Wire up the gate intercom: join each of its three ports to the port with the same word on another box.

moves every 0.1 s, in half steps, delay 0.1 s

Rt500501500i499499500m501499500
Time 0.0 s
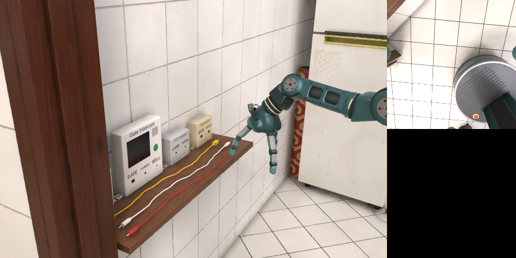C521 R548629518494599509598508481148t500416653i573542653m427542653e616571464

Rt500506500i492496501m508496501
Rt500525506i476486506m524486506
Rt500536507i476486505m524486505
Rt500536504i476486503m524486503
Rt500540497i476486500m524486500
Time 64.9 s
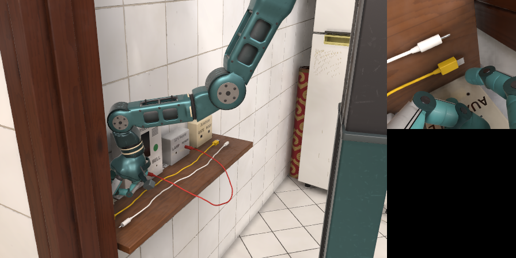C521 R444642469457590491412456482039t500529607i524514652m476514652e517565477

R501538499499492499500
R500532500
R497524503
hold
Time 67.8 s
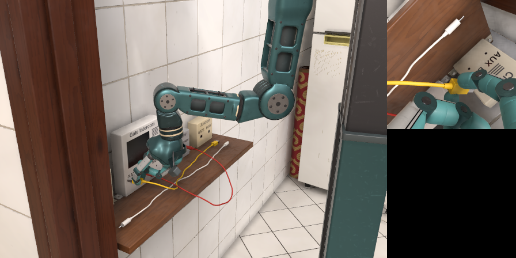C521 R465626476444582512420443516024t500529607i515509650m488507648e547572480

R529492558500534503500
R522502564499532499500
R512516563499526496500
R501530559497518494500
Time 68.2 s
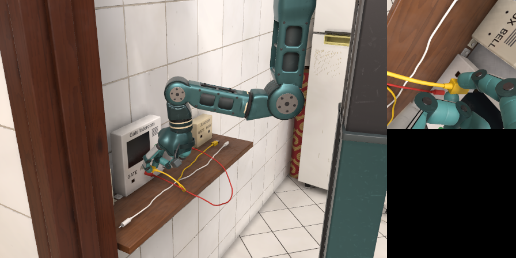C521 R471625489448582524426443536023t500529607i515509650m488507648e554573480

R491536552496512493500
R487538545496508490500
R489532535496506493500
R492522524497504494500
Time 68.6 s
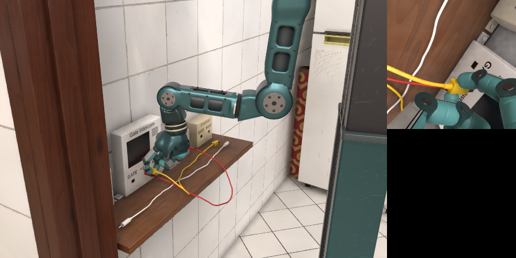C521 R469633500455586526426448544024t500529607i515509650m488507648e548572481

R497510511
R500502503
hold
hold
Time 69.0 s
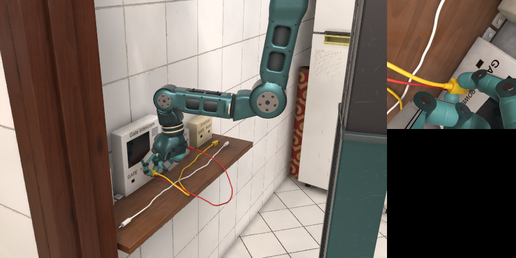C521 R469635503457587526426450545024t500529607i515509650m488507648e545572482

R492510494497502500500
R485522490493504501500
R478528485491506503500
R476530484491508503500
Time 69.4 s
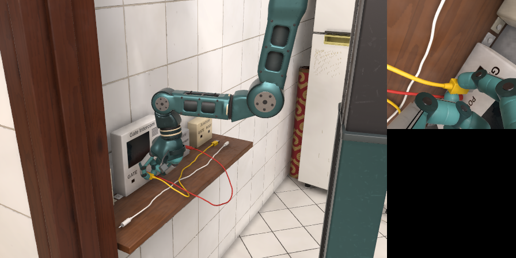C521 R467638501457587524427451548023t500529607i515509650m488507648e543572482

R475524491493506501500
R479516501496502501500
R481506506
R486500508
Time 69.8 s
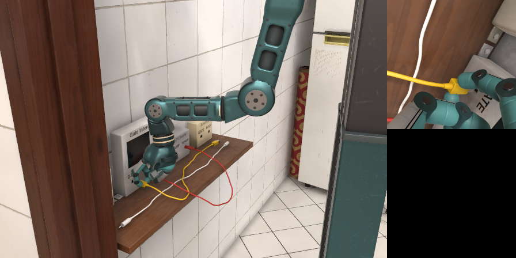C521 R462643500457588522430452553024t500529607i515509650m488507648e538571483

R486498508
R490500507
R491498505
hold
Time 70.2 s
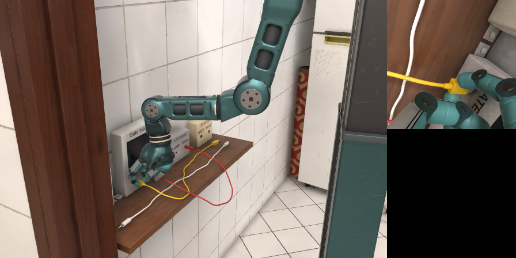C521 R460643501457588522429453553023t500529607i515509650m488507648e535571484

hold
hold
R489500505500500503500
R486500508
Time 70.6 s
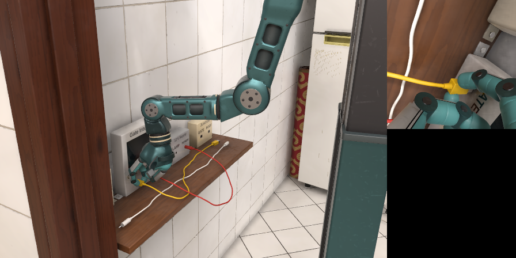C521 R460643501457588521429453553023t500529607i515509650m488507648e535571484

R484498509498500504500
R483498511
R484500509500500503500
R481498509
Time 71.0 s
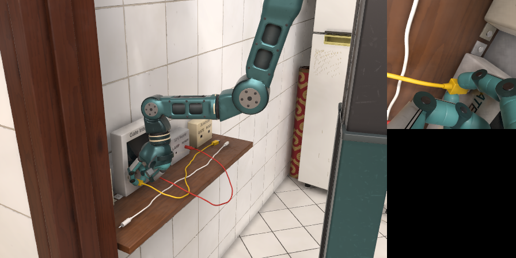C521 R459643502456588520430452553023t500529607i515509650m489507648e534570485

hold
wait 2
R481498509
R480498511
R478498512
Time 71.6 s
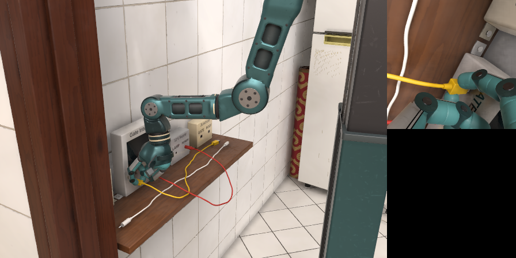C521 R458643502456588520430452553023t500529607i515509650m489507648e534570485

R477498511
R477498511
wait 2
R483498508
R489500505t500500499
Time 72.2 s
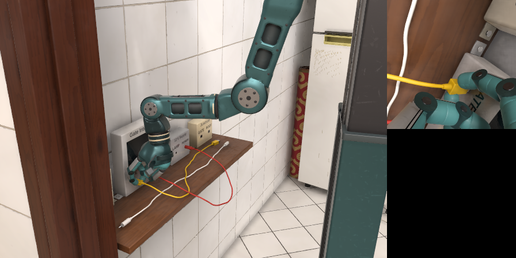C521 R458643502456588520430453553023t500529607i515509650m489507648e533570485

R494500503
R500500500
R500500500501500501500
hold
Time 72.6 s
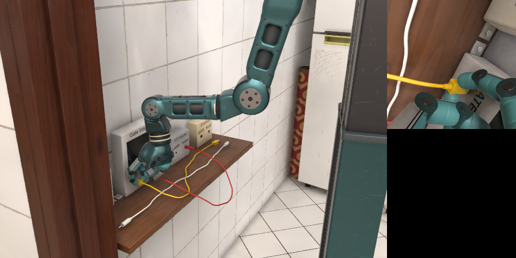C521 R459643502455587521430452553023t500529606i515509650m489507648e535571485

hold
Rt500500501i510506499m490506498
Ri509505498
Ri510506498m490506498
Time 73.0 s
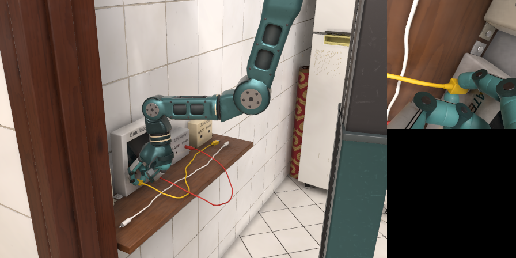C521 R459643501455587521430451552024t500529606i516509650m488507647e535571484

Ri507504500m489507501
Rt500500499i500500503m496502504
Ri497498503m502499504
Rt500500499i495497503m505497504
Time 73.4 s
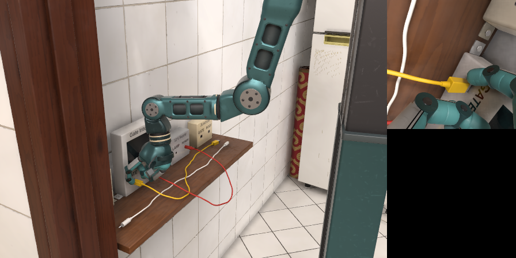C521 R458643502455587521430451552041t500529607i525515649m476514647e535571484

Rm503498503
hold
Rt500500501
hold
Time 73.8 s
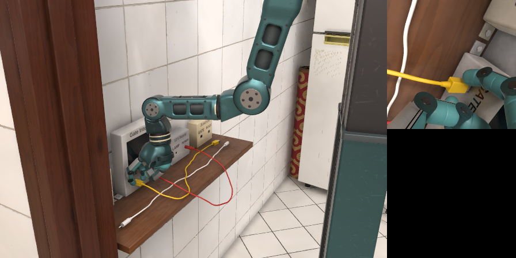C521 R458643502455587521430451552035t500529606i521512652m479512652e535571484

hold
R503502497501498499500
R507502493506496497500
R510504490509496497500
R512504489510494496500
R512504492507494496500
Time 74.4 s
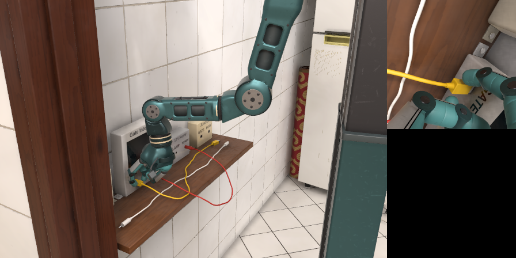C521 R460643500456587523429450549035t500529606i520512652m479512652e536571484

R509502495504496496500
hold
hold
R499500499
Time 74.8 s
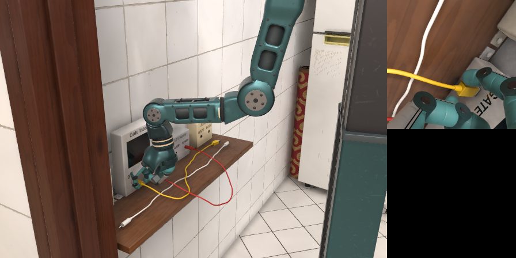C521 R462644499457587526426450545035t500529607i520512652m479512652e537571483

hold
hold
hold
Ri487492498m512493499
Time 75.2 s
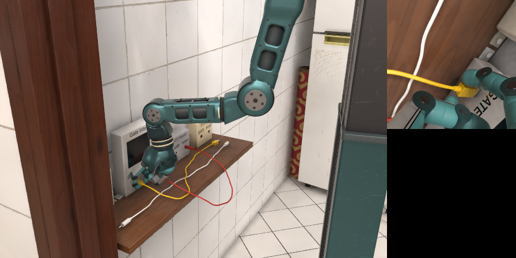C521 R461644499457587525426450545035t500529607i520512652m479512652e537571483

Ri481489490m519489490
Ri481489489m520489489
Ri481489486m519489487
Rm519489486
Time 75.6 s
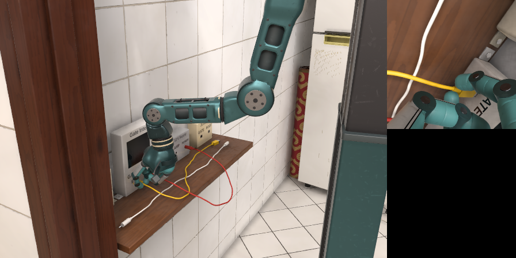C521 R462644499457587525426450545022t500529606i512507650m487507650e537571483

hold
hold
Rt500500499
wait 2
R496500504
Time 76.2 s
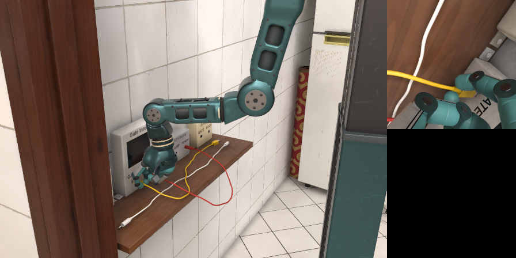C521 R462644499457587525426450545022t500529606i512507650m487507650e537571483

R490498507
R486496508
R481496512
R477496513
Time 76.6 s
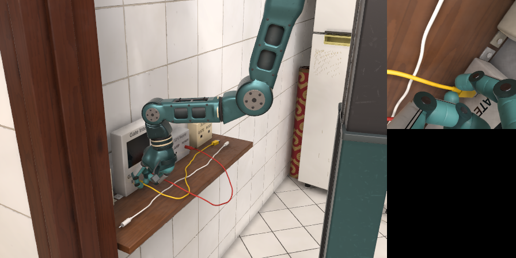C521 R461644499458587525425451545022t500529606i512507650m487507650e536571483

R475496515t500500501
R471494516t500500499
R468494516
Rt500500499
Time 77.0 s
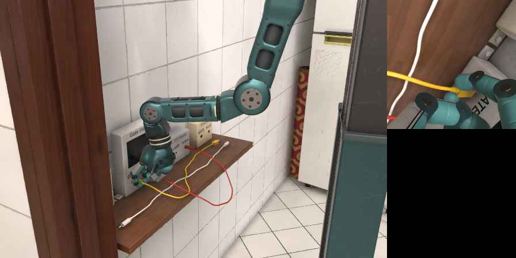C521 R460643500459588525425452545022t500529605i512507650m487507649e534570484

hold
Rt500500501
hold
hold
R484496509
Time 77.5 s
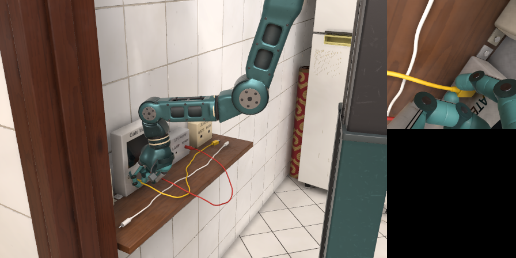C521 R460644500459588525425452545022t500529606i512507650m487507649e533570484

R490498507
R496498501
R501500499
R503500500501500501500
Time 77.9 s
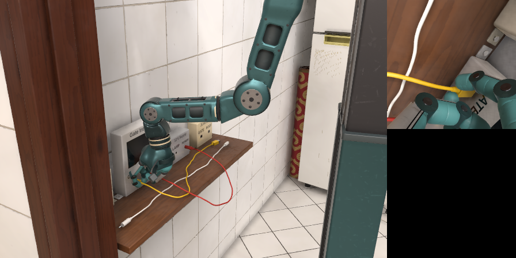C521 R460644500458587525426451545022t500529606i512507650m487507649e535571483

hold
hold
Ri510506498m489506499
Rt500500501m490506498
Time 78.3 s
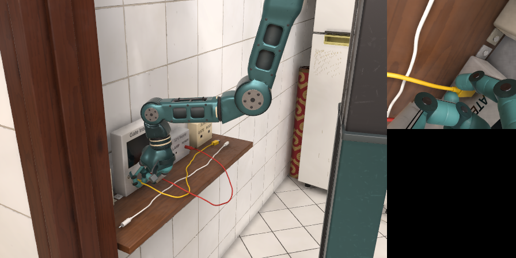C521 R460644500457586526426450545022t500529606i512507650m487507649e535571483

R500500500i510506498m490506498
Ri511506501m492505501
Ri503502503m499501503
Ri499499504m502499504
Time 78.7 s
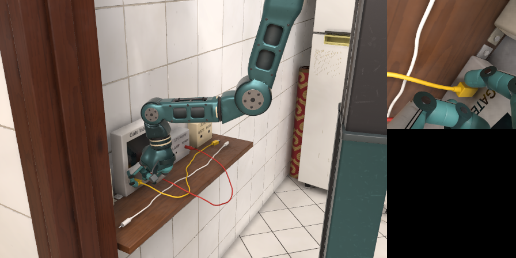C521 R460644500457587526426450545039t500530607i524514648m477513648e535571483

Rm503498504
Ri496498502
hold
hold
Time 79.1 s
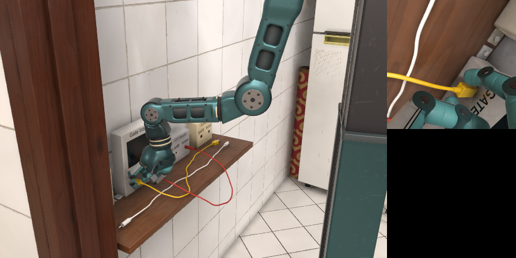C521 R460644500457587526426450545036t500530607i521512652m479512652e535571483

hold
hold
R509488495
R516476491500498500500
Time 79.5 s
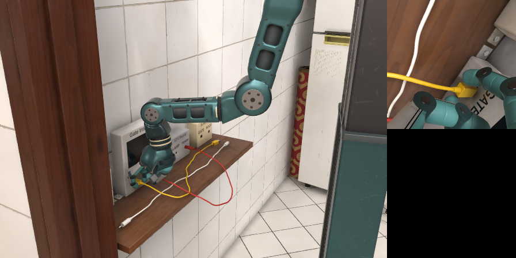C521 R460643500457587526426450545035t500530607i521512652m479512652e535571483

R520470481500490500500
R519470474500482500500
R514480474500474500500
R505490473501468499500
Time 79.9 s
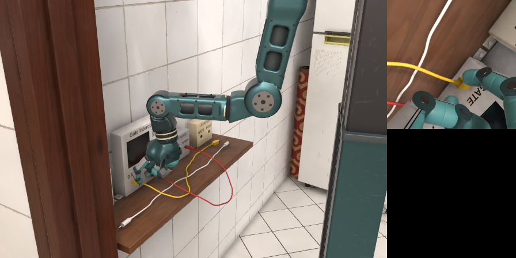C521 R464637495455587521422450537035t500529607i521512652m479512652e541572482

R501496475501464499500
R498498474499464499500
R498498474499464499500
R498498477500464500500
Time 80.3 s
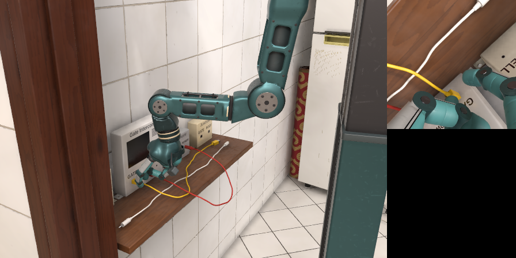C521 R464636489452587509414451515035t500530607i521512652m479512652e543572481

R498498477501466499500
R498498474501466499500
R497500476500464500500
R497500476500464500500
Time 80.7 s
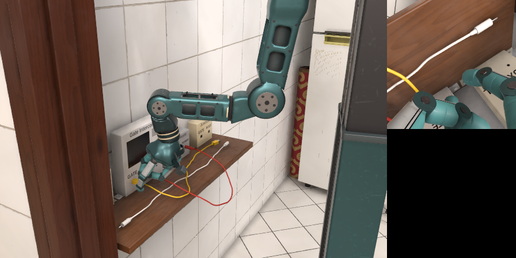C521 R464636484451587496413451491035t500529607i521512652m479512652e542572481

R495500477500466500500
R494500479499466499500
R494502479500466497500
R492504480501464499500
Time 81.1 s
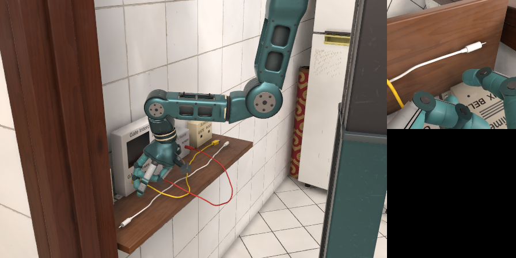C521 R463636478455588483418452469035t500530607i521512652m479512652e541572481

R489504480500464500500
R487504480500466500500
R485506481501466499500
R482508484500466500500
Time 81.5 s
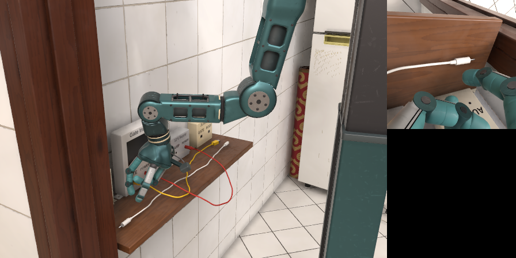C521 R461637473461588472429452447035t500529607i521512652m479512652e537571480

R481510485500466500500
R478512485500466500500
R481510485501468499500
R483508488501474499500
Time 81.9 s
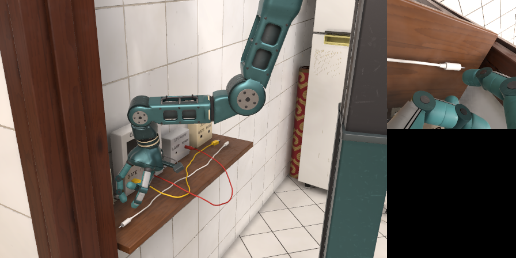C521 R457639470471588463445453431035t500530607i521512652m479512652e530570480

R488506493500482500500
R493504496500488500500
R499500499500494500500
R500500500
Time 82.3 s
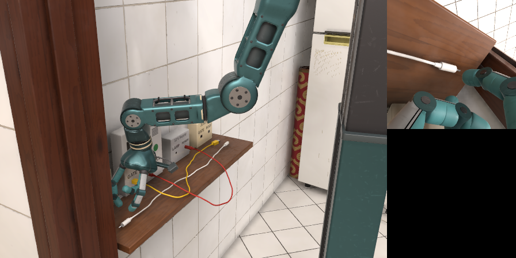C521 R454641468476588460455453424035t500530607i521512652m479512652e525568480

hold
hold
R500512500
R500526500
R499534499
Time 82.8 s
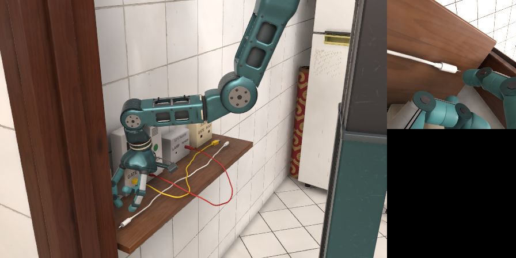C521 R454642468476588460455453424035t500529607i521512652m479512652e525568480

R499536499500502500500
R500532500
R500526500
R500516500
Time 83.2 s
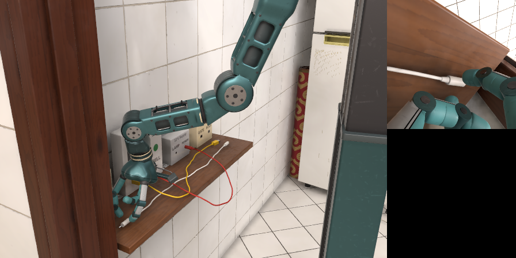C521 R454649468476588460454453424035t500530607i521512652m479512652e522567480

hold
hold
hold
Ri491495500m509495500
Ri481489490m519489491
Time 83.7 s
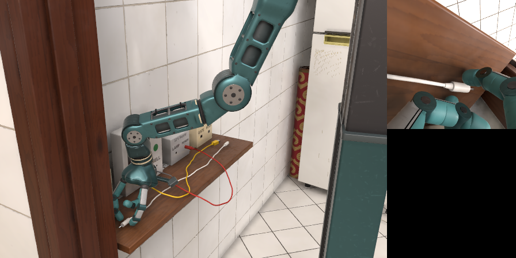C521 R454651468476588460454453424035t500529607i521512652m479512652e521567479

Ri480489489m520488489
Ri481489487m520489487
Ri481489486m519489486
hold
